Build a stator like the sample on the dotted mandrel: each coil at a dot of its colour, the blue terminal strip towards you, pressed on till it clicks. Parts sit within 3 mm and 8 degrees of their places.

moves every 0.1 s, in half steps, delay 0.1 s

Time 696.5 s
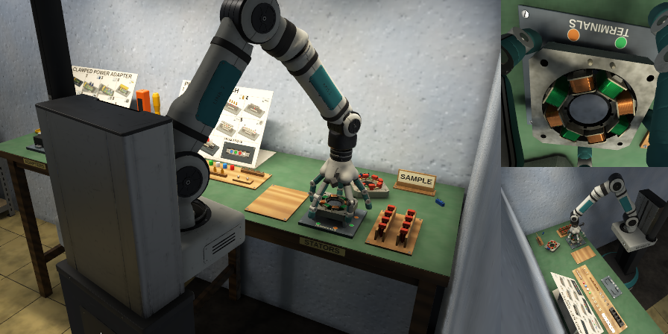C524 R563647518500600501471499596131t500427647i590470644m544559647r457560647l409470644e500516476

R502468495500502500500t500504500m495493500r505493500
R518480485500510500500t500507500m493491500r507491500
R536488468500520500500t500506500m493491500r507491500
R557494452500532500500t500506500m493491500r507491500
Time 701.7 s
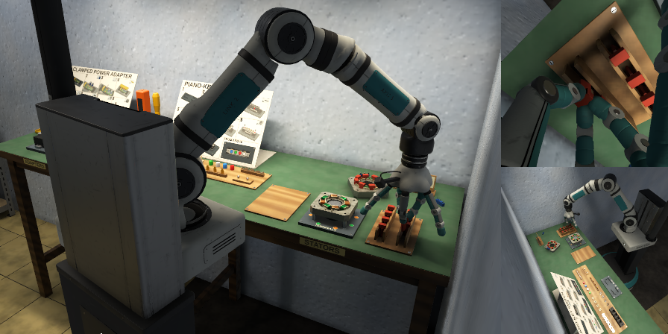C524 R601638488500600500554500584008t500488645i598468641m507510645r493510645l407470643e516523466

R438484553499586503500
R437492556501590502500i497501502
R436494554501592502500
R436492552501592502500
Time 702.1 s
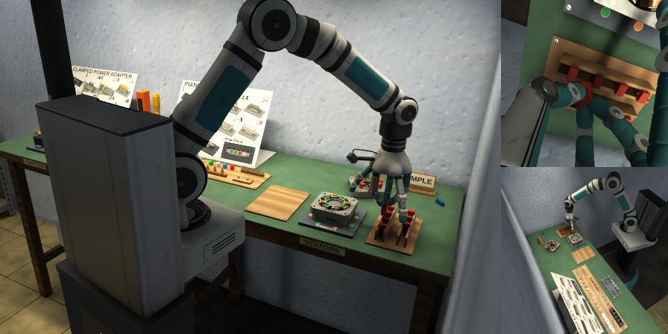C524 R590633499500600500592500539008t500488645i595469642m507510645r493510645l410471645e508518468

R438492553500590500500
R441494550500586500500i500500499m493486490r507485490
R449498543503574501500
R465504527503550501500
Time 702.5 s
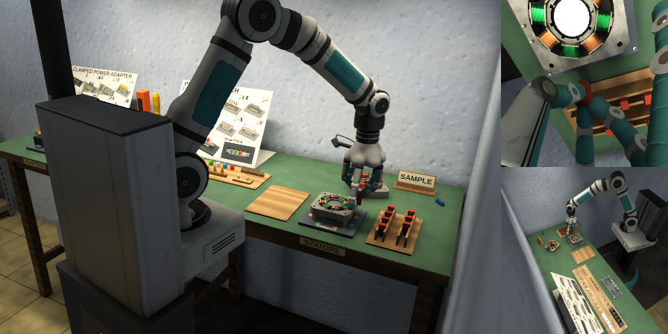C524 R576632511500600499597500474008t500488645i592470644m507510645r493510645l410471645e501514471

R481508513501528502500i497501501
R493506505
hold
hold
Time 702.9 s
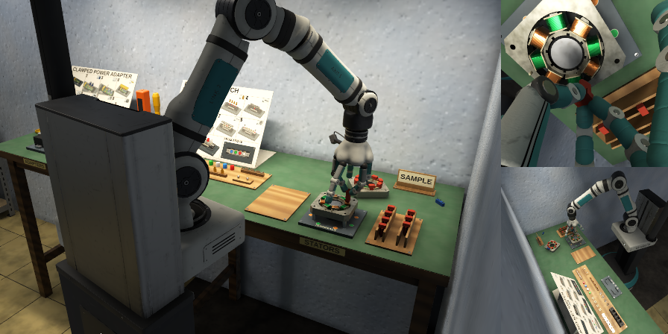C524 R571634515499600500587501451008t500488645i590471644m507510645r493510645l410471645e499514472

hold
R501506497
R501516497497502499500
R501524497m494485491r507485490
R499528498
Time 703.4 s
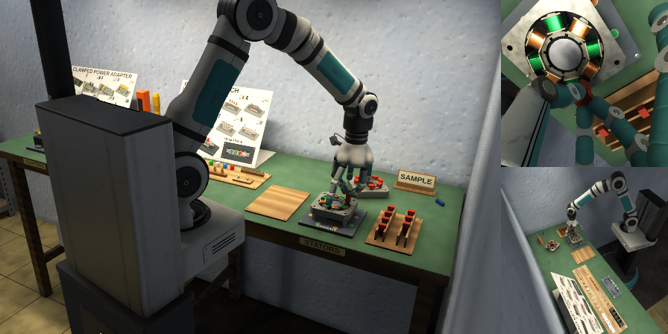C524 R572635515499600500587501450008t500488645i590471645m507510645r493510645l410471645e500515473

R499528498
R501526497t500514491m495489493r505489493
R499514498t500505497m498496498r502496498
Rt500499500m500501500r500501500
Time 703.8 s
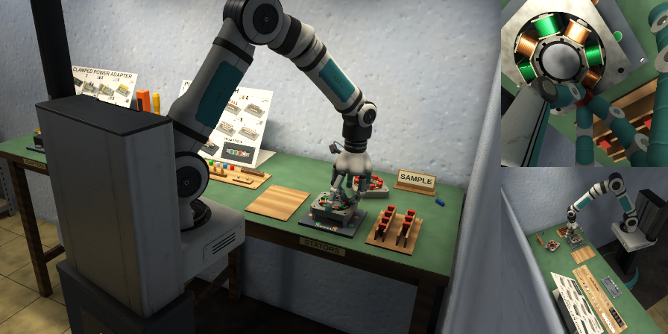C524 R572642515499600499587500450008t500488645i590471645m507510645r493510645l410471645e503516475

hold
Rm501501500r499501500
Rt500500499
Rt500498499m502501499r498501499
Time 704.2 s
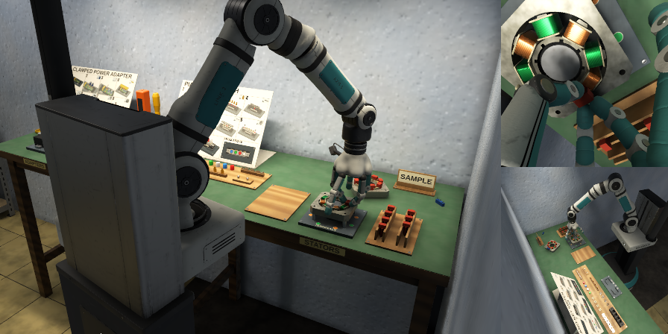C524 R572642515499600499587500450012t500486646i590471645m508512646r492512646l410471645e503517475

Rm502501499r498501499
Rt500498500
Ri504499498l496499498
Rt500499501i513496492m501502501r499502501l487496492
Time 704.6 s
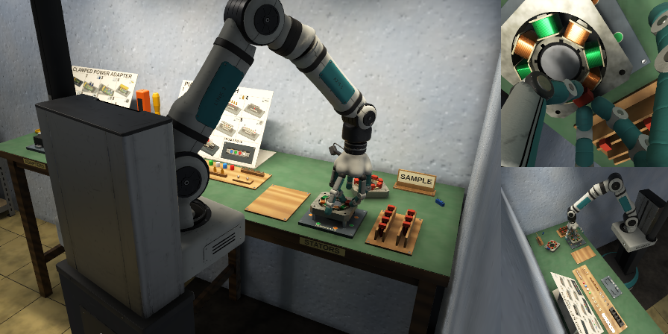C524 R572642515499600499587500450016t500484645i590471645m509513645r491513645l410471645e503517475

Rt500499501i516495491l484494489
Rt500499501i514495491l484494489
Ri510497493m501501501r499501501l489496491
Rt500499500i508498493l492498494
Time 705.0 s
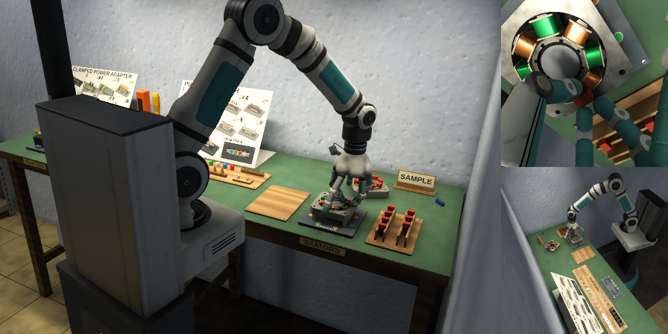C524 R572642515499600499587500450019t500482646i604466636m510514646r490514646l396466636e503517475

R499496498i506498495l496499497
R499482498
R501466497i502499498m500501500r500501500l497499497
R506468498500506500500
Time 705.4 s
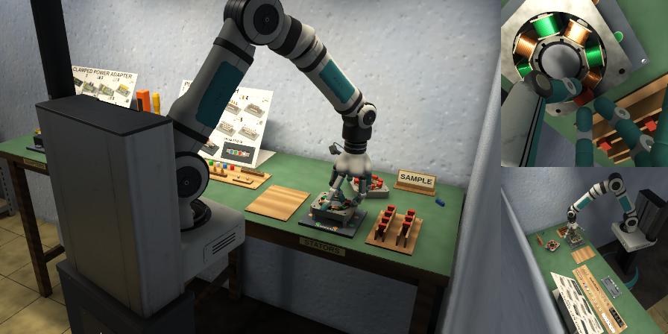C524 R572640515499600499587500450020t500481646i612463630m511515646r489515646l389464631e501516474

R514478497500514500500
R537494496500538500500
R561504493500564500500
R581510491502582499500
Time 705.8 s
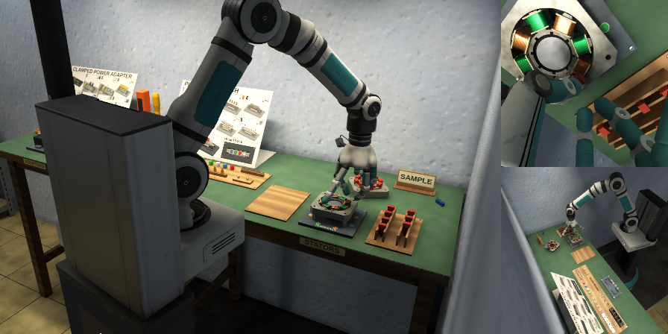C524 R576636514499600499579500439021t500481646i612463629m511515646r489515646l389464631e503516474

R592510489502590499500
R594510490502592499500
R592512491499594498500
R590512492499594498500
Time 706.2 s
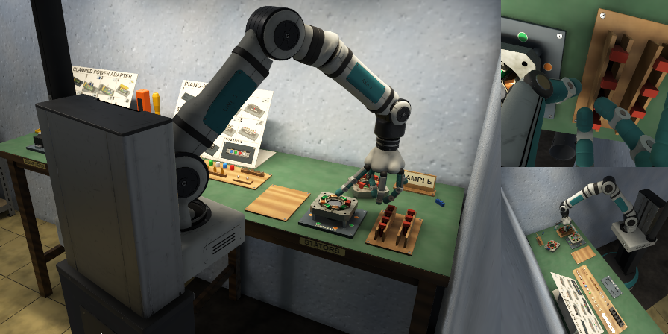C524 R598639513499600501517501401021t500481646i613463629m511515646r489515646l389464631e519528476

R586510491499588498500
R568508493499570498500
R545506495499548498500
R522500496501524497500
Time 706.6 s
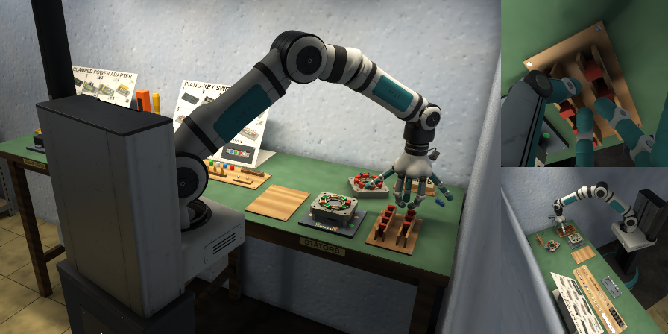C524 R614642512499600500460500408021t500481646i613463629m511515646r489515646l389464631e528539477

R506498498501508497500
hold
hold
hold
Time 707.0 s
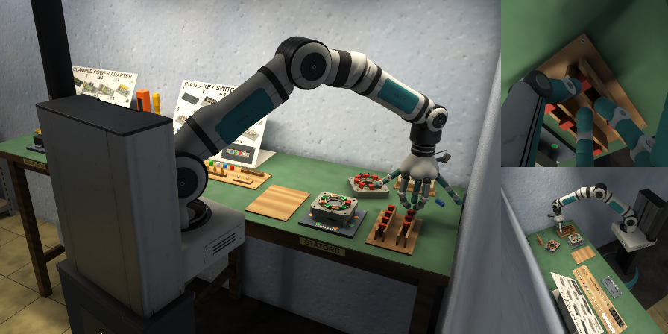C524 R616642511500600501453500412021t500481646i613463629m511515646r489515646l389464631e529539477

hold
R498512501
R498524501
R498528501498500501500
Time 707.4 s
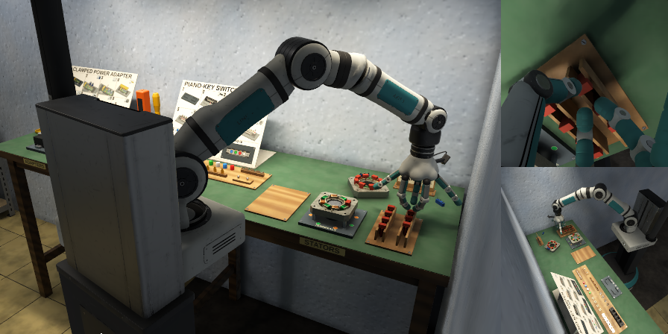C524 R616644511500600501454500411021t500481646i613463629m511515646r489515646l389464631e529539477

R500520500
R500510500
hold
hold
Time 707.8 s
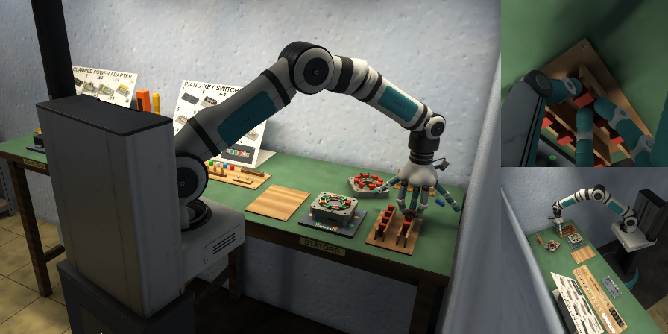C524 R616648512500600500454500411021t500481646i613463629m511515646r489515646l389464631e530542478

Rt500503500m499497500r501497500
Rt500504500m498496500r502496500
Rt500504500
Rt500504500m497496500r503496500
Rt500504500m497496500r503496500
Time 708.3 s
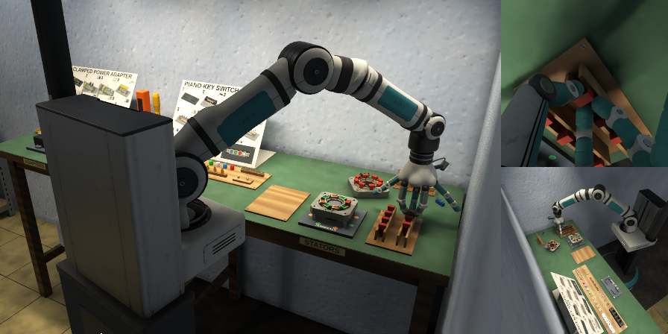C524 R616648512500600500454500411014t500485646i613463629m509512646r491512646l389464631e530542478

Rt500499500m497496500r503496500
Rt500507496i498501502m496495496r504495496l499500499
Rt500515490i494502505m492490491r508490491l502500502
Rt500520487m491488489r509488489l505501504
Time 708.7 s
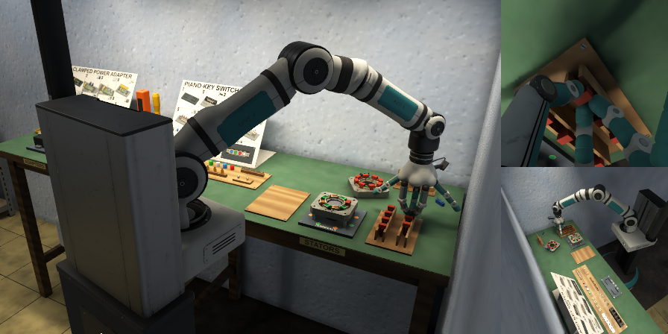C524 R616648512500600500454500411010t500485647i612464630m507510646r493510646l390464631e530542478

Rt500520487i494502505m492488490r508488490l507502506
Ri494502505m492487491r508487491l507502505
Ri494502505l506502505
Ri494502504l505502504
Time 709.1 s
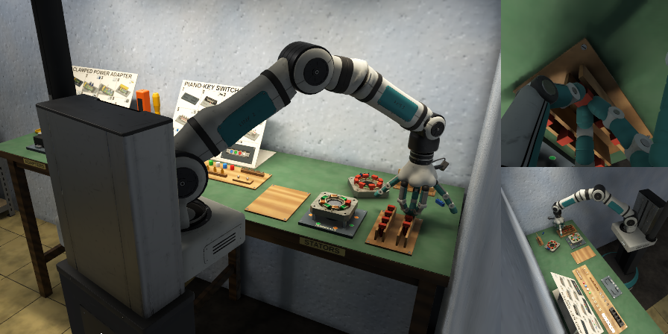C524 R616648512500600500454500411008t500488645i605466636m506510645r494510645l397466637e530542478

R497484499i494502504l506502504
R497460499i494502504m492486490r508486490l502501502
R489440500499490498500i493502504m493486490
R473430501500474500500i493502504r507486490l501500500
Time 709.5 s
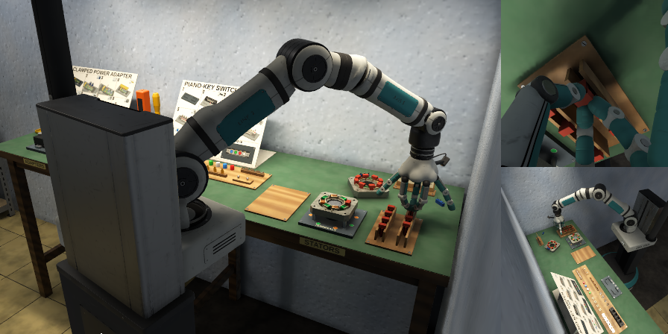C524 R616643512500600500454500411008t500488645i598468641m506510645r493510645l402468641e529540477

R448438503500450500500
R425460505500424500500i495502502
R410478508500406500500m493486491r507486491l503501502
R406484510501400502500i497501501l504502502
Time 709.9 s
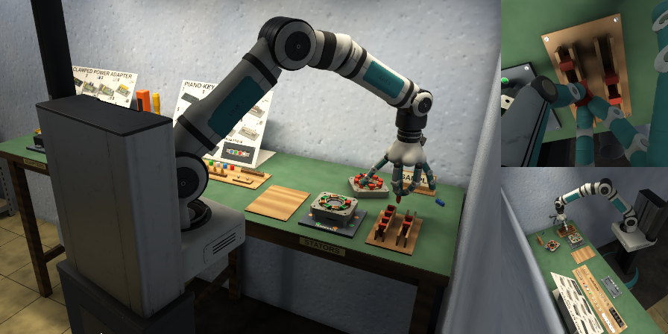C524 R604632512501600500497500400008t500488645i591470644m507510645r493510645l403468641e520529476

R405484508501398502500
R405484508501398502500
R405484506501400502500l503501501
R405486506499400503500l504501502
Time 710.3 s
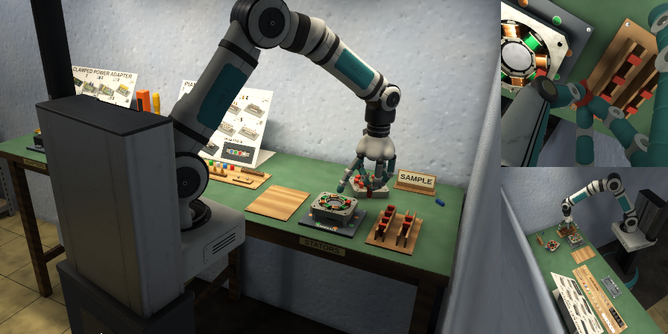C524 R583629515500600501567500426008t500488645i589471645m507510645r493510645l407470644e506518473

R405486508499398503500
R405484508501398502500
R413492507501406502500
R425508505499420503500t500519487m494485490r506485490
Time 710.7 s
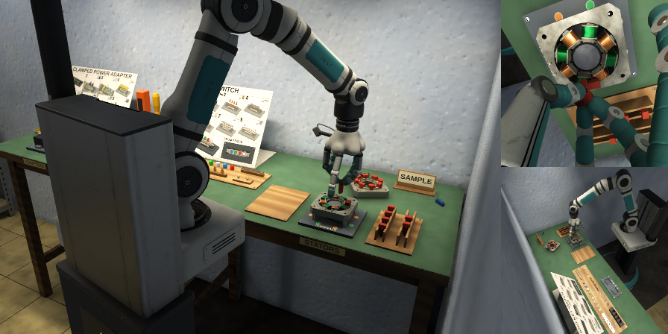C524 R563626516500600500600500491008t500488645i589471645m507510645r493510645l411471645e492510470

R446524504499442503500
R473536501501470502500
R489532500501490502500
R497516497
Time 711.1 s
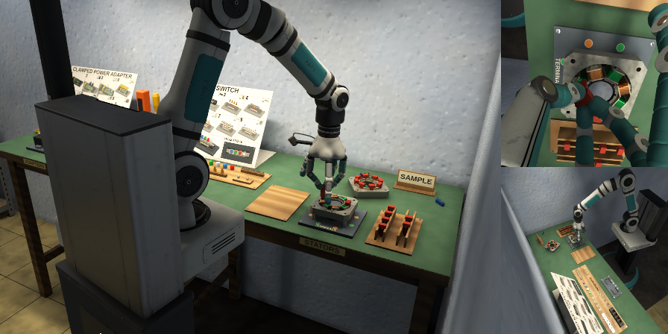C524 R554632517499600499596501527008t500487645i589471645m507510645r493510645l411471646e487509469

R499504496500500500500
hold
hold
R500506500500498500500m495485491r505485491
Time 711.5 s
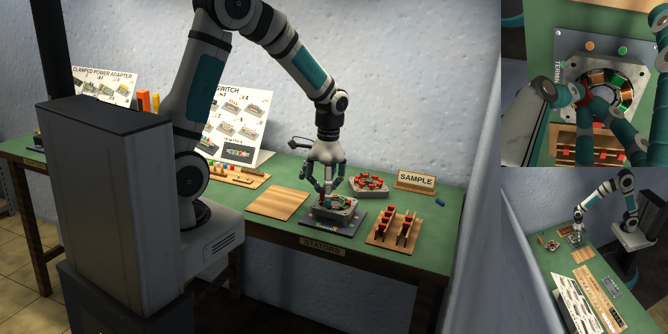C524 R553634517499600499596501527008t500487645i589471645m507510645r493510645l411471646e488509470

R500516500
R502524499
R501528497501500502500
R499528496
